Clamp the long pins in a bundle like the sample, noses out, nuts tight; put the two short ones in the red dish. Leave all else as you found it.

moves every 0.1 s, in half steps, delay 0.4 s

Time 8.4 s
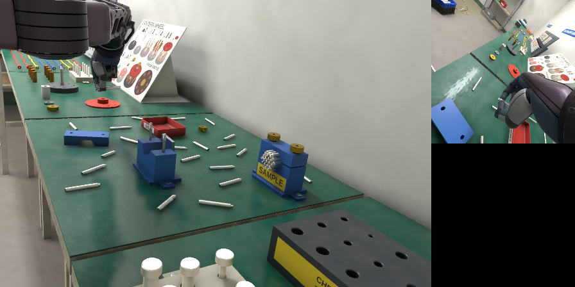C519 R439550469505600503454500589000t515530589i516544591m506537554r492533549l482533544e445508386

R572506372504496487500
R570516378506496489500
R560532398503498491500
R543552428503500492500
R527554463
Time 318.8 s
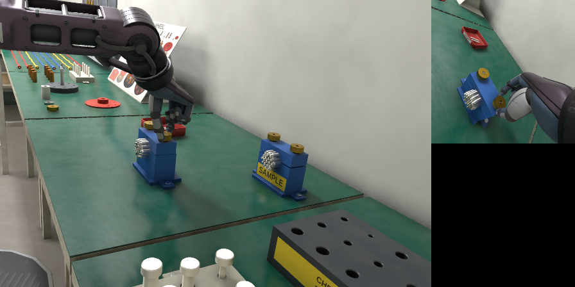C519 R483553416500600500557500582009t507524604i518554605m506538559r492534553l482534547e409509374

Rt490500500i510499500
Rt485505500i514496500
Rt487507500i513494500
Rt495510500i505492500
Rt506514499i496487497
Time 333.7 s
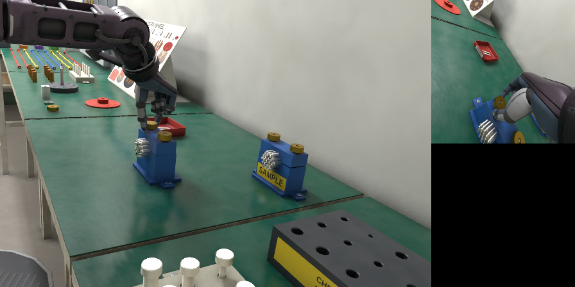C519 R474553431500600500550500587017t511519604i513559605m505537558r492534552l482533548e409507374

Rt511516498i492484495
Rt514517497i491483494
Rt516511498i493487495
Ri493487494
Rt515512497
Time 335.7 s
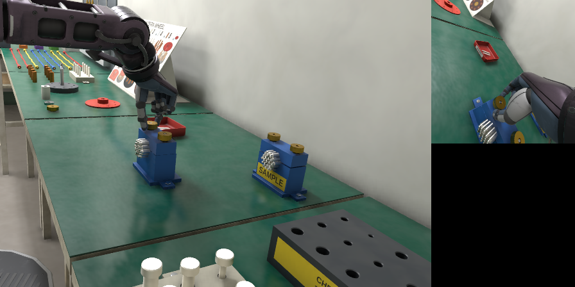C519 R474553431500600500550500587017t510518604i514559605m505537558r492534552l482533548e409507374

Rt514517497i491483494
Rt516511499i493487495
Rt516510498i493487495
Rt515511497
Rt516513496i493486493
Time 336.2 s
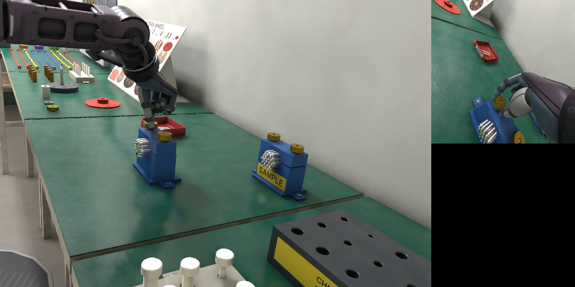C519 R474553431500600500550500587002t499528604i526550604m505537558r492534553l482533548e409507374

Rt516514495
Ri493485493
R502500501t513518493
hold
Ri497484493
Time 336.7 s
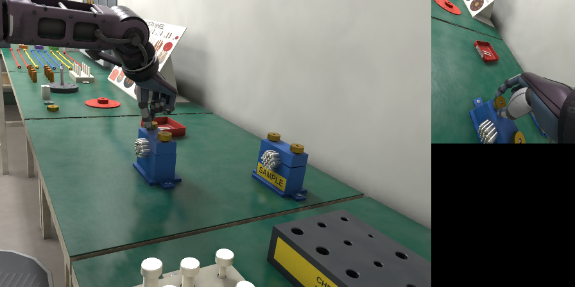C519 R474553431500600500550500587006t504525605i523550605m505537558r492534552l482533548e409507374

Rt507499500i495504500
Rt506496500i496506500
Rt504495500i499505500
Rt499497500i503503500
Rt492500500i508500500
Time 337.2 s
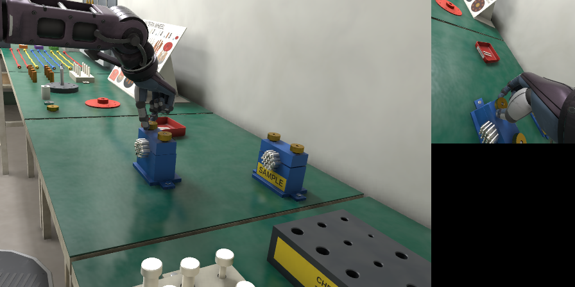C519 R473553431500600500549500587010t507523604i515553605m505537558r492534552l482533548e409507374

Rt487505500i512496500
Rt487507500i512493500
Rt494509500i506492499
Rt505513500i498488498
Rt513517498i492483495
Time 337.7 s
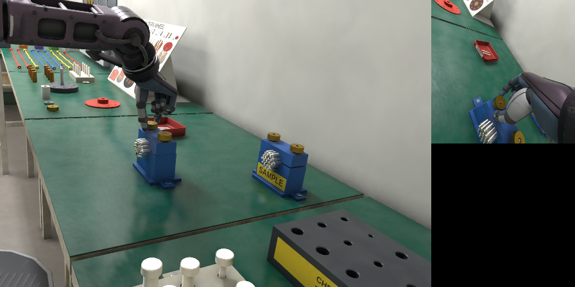C519 R474553431500600500550500587017t506519604i518559605m505537558r492534552l482533548e409507374

Rt514516497i491483494
Rt515511498i492487494
hold
Rt516512497
Rt516513495
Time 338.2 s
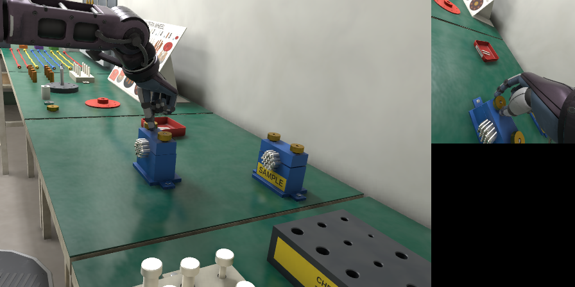C519 R474553431500600500550500587002t500529605i526549605m505537558r492534552l482533548e409507374

Rt516514495i494485493
Rt516515494
hold
Rt515516494
Ri499483493
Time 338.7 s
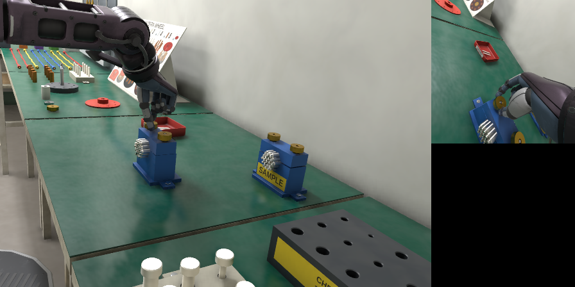C519 R474553431500600500550500587004t501527604i522551605m505537558r492534552l482533548e409507374

Rt509494501i497503500
Rt509492502i498506500
Rt506492501i501505500
Rt497497500i506502499
Rt489502500i511497500
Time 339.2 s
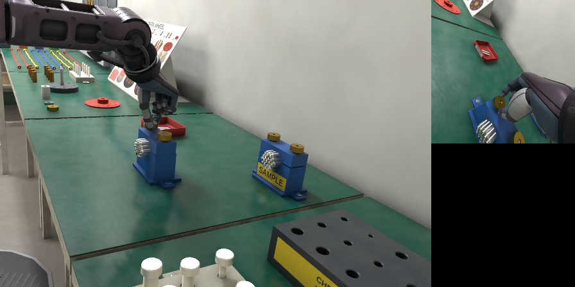C519 R475554431500600500550500587007t504526603i514554605m505537558r492534552l482533548e409507374

Rt487506500i513494500
Rt491508500i509493500
Rt500511500i501490499
Rt509515499i493485496
Rt514517497i491482494
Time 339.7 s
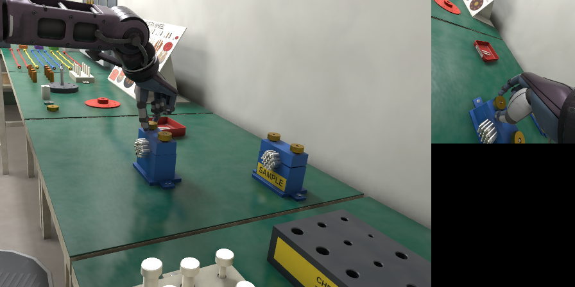C519 R474553431500600500550500587015t504520604i521558605m505537558r492534552l482533548e409507374

Rt515511499i492486495
Rt515511498
Ri492486493
Rt515513496i494486493
Ri494486493
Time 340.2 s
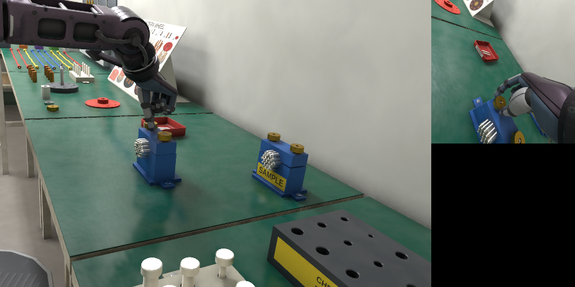C519 R474553431500600500550500587002t500529604i526549605m505537558r492534552l482533548e409507374

Rt516514495
hold
Rt516515495
Ri496484493
Rt507496501i496503500
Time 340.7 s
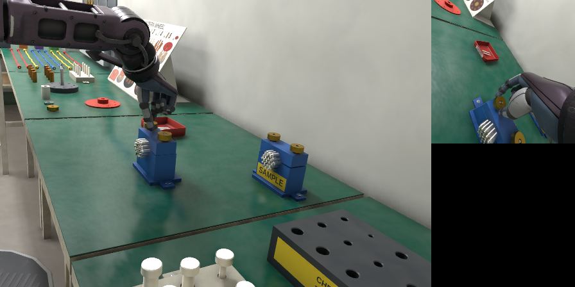C519 R474553431500600500550500587005t501527604i521552605m505537558r492534553l482533548e409507374

Rt506493501i497506500
Rt504493501i500505500
Rt499497500i503502499
Rt493501500i507498500
Rt490504500i509495500
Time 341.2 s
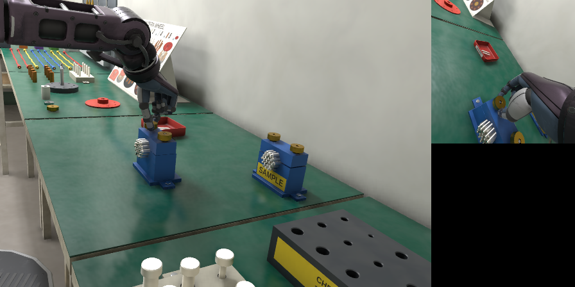C519 R475554431500600500550500587009t504524604i517555605m505537558r492534552l482533548e409507374

Rt491506500i508494500
Rt498508500i502492499
Rt508513499i495488497
Rt514517497i491483494
Rt516511499i492486495
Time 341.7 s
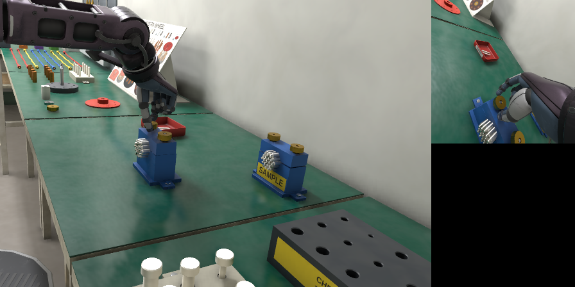C519 R474553431500600500550500587012t499522604i525555605m505537558r492534552l482533548e409507374

Ri493487495
Rt515511498
hold
Rt515512497
Rt515513497
Rt515513496i494486493
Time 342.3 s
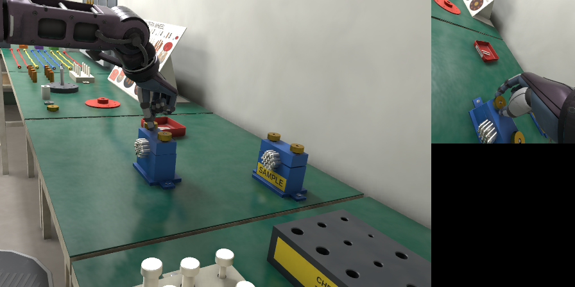C519 R474553431500600500550500587003t501528604i524550605m505537558r492534553l482533548e409507374

Rt515514496
hold
Rt503498501i499501500
Rt502496500i501503500
Rt501494501i502505500
Rt499496500i502502500
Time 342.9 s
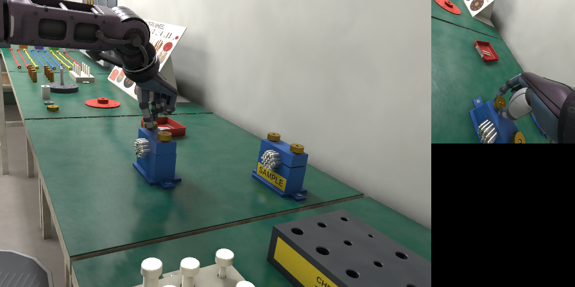C519 R474553431500600500550500587006t502527604i520552605m505537558r492534553l482533548e409507374

Rt497499500i504500500
Rt495503500i505497500
Rt494505500i505496500
Rt498506500i502495499
Rt505510500i497490498
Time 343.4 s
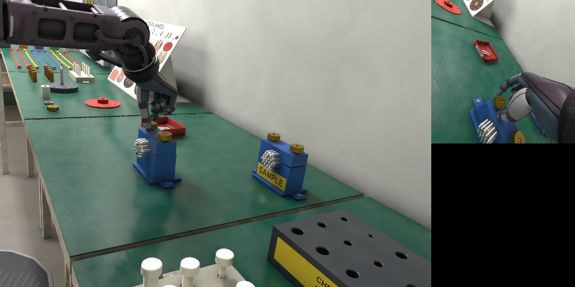C519 R474553430500600500550500587013t502521604i522557605m505537558r492534552l482533548e409507374

Rt513515498i492485495
Rt514516497i491483494
Rt515510498i492487495
hold
hold
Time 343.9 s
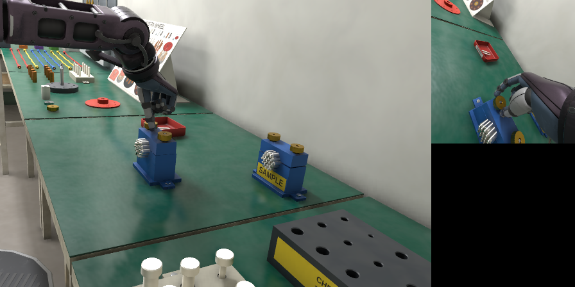C519 R474553431500600500550500587002t499529604i526550604m505537558r492534553l482533548e409507374

Ri495487495
Rt514512498
hold
hold
Rt514513497i495486494
hold
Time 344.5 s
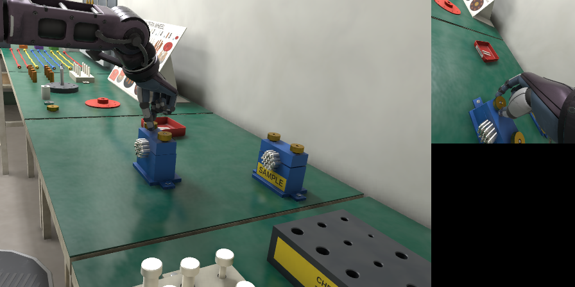C519 R474553431500600500550500587004t501527604i523551605m505537558r492534553l482533548e409507374

Rt508514497i496487494
Rt502504499i501496498
Rt497497500i504503500
Rt498495500i502504500
Rt502494500i497506500
Rt508493500i492506500
Rt511495500i489505500
Rt499500500i501500500
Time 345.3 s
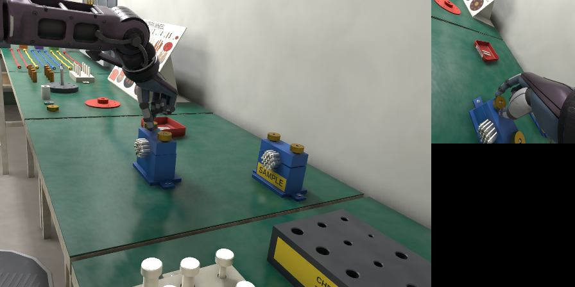C519 R474553431500600500550500587005t500527604i524552605m505537558r492534553l482533548e409507374

Rt501500500i499500500m500500502r500500501
Rt505499500i497501500m500499504r499500502l500500501
Rl500499502
Rt505506500i495499500r500500502
Rt502505500i498497500
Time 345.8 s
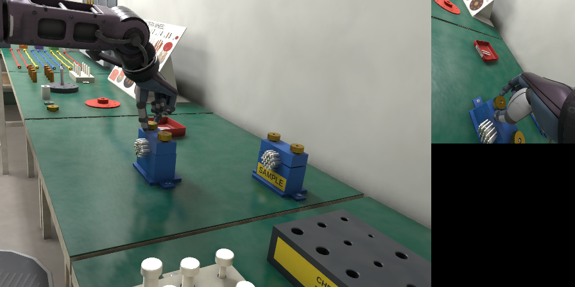C519 R474553431500600500550500587017t508519604i517559605m505537558r492534553l482533548e409507374

hold
Rt500499500i500496500
Rt500501500i500499500
Rt501509498i501492498m500500499r500500499
Rt502516496i502487496m500500497r500500497l501501498
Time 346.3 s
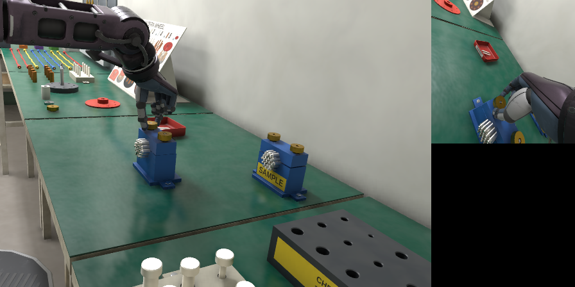C519 R474553431500600500550500587013t512522604i513559605m505536562r492534555l482532550e409507374

Rt502519494i502484495
Rm500500497
Ri502484495m500500497r499500498l500500498
Rt503517495r499500498
Rm500500497r500500498l500500498
hold
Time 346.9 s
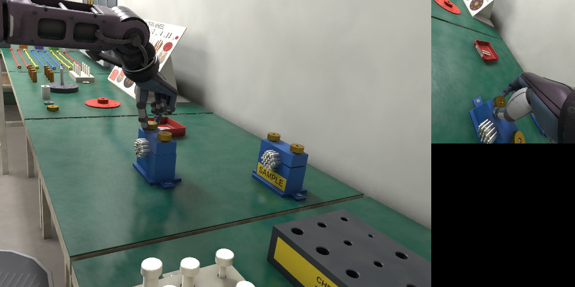C519 R474553431500600500550500587010t512523604i513556605m505536560r492534553l483533548e409507374

Rm500500497r500500498l500501498
hold
hold
Rm500501499r500501498l500501498
hold
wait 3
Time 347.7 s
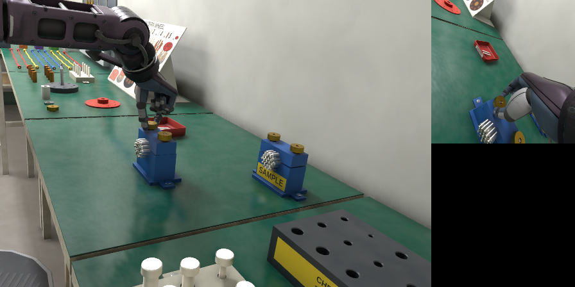C519 R474553431500600500550500587011t512523604i513556605m505537553r492535548l482535543e409507374

Rt504518494r500501499
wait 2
Rt502513496i502488496m500500501r500499501l500500501
Rt500498500i500502500m500500502r500499502
Rt499495500i501505500l500499502
Rt494497500i505503500m500500502r500500502
Rt489501500i510499500m500500502r500500502
Rt486506500i513494500l501500501
Rt490508500i510493500m500500502l501500501
Rt499510500i503491499r500500501
Rt509514499i495487497l500500501
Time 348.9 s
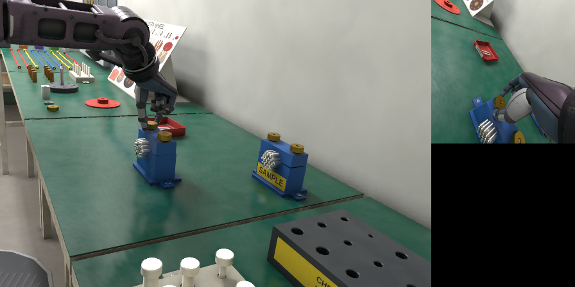C519 R474553431500600500550500587016t508520604i516560605m505537556r492535549l481534544e409507374

Rt514517497i491483494
Rt516511498i492487495m500500501r500500501
Rl500500501
Rt515512497i493487494
Rt515513496
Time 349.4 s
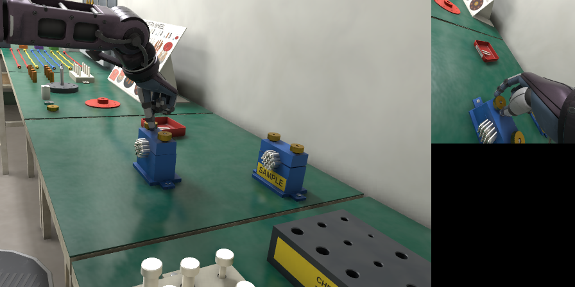C519 R474553431500600500550500587002t500529605i526550604m505537558r492535551l482534546e409507374

Rt515514495i493486493
Rt516515494
Rt516516494
Ri497483494
Rt514518494i499483494
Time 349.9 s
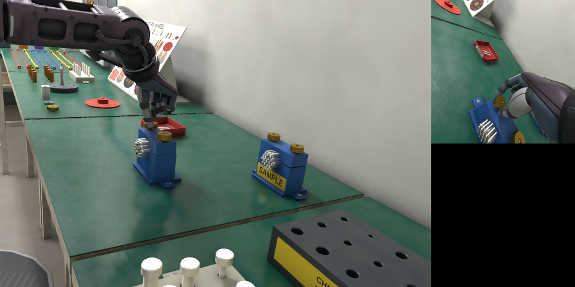C519 R474553431500600500550500587004t501528604i523551605m505537559r492535552l482534547e409507374

Rt509497501i497502500
Rt509494501i498505500
Rt509493501i499506500
Rt502496500i503504500
Rt492500500i509500500
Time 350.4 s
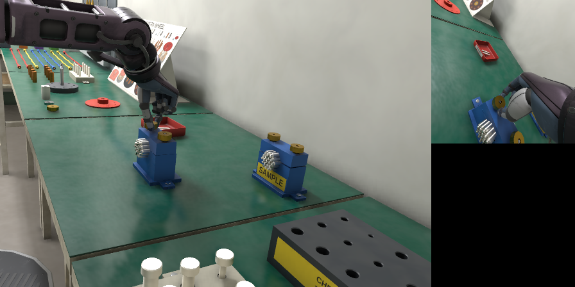C519 R475554431500600500550500587007t504526603i513555605m505537559r492535552l482534547e409507374

Rt486504500i513495500r500499501
Rt486507500i513492500
Rt493509500i506491499
Rt504513499i497488497
Rt513517498i491484495
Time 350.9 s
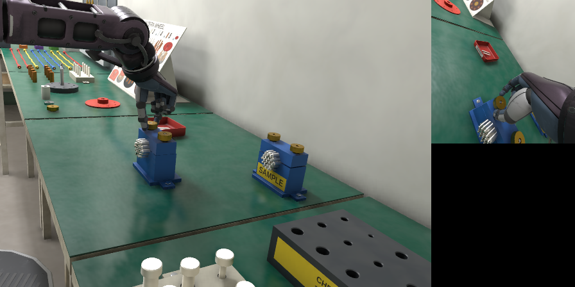C519 R474553431500600500550500587016t507520604i518560605m505537559r492535552l482534547e409507374

Rt514517497i491484494
Rt516511498i494487495
Ri494487495
Rt516512497i494487494
Rt515514495i493486493
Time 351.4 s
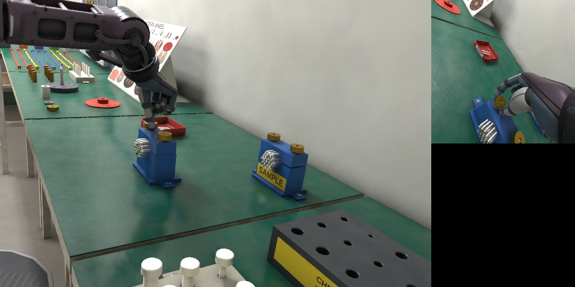C519 R474553431500600500550500587002t499529605i524550605m505537559r492534553l482534547e409507374

Rt516515494
Rt516516494i495485493
Rt516517493i495484493
hold
hold
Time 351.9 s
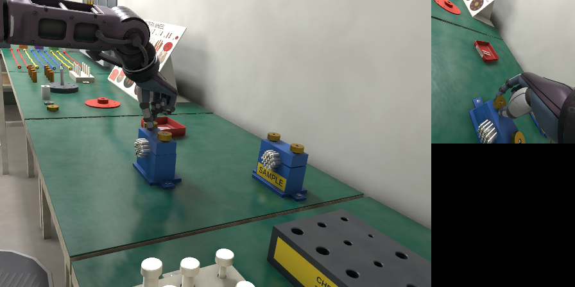C519 R474553431500600500550500587005t502527604i521552605m505537559r492534553l482534547e409507374

Rt509495501i497504500
Rt509493501i498507500
Rt507494501i499506500
Rt497498500i506502500
Rt488502500i512497500
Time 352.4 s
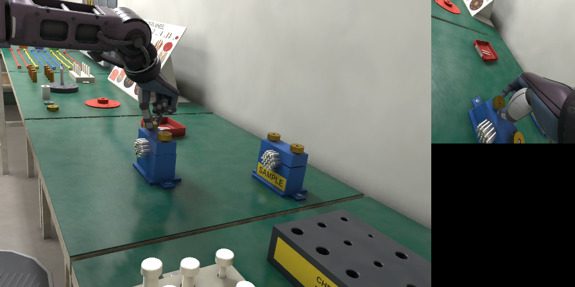C519 R475554431500600500550500587007t504526603i514554605m505537559r492534553l482534547e409507374

Rt485506500i514493500
Rt490508500i510492500
Rt500511500i501490499
Rt510516499i493485496
Rt514518497i490483493
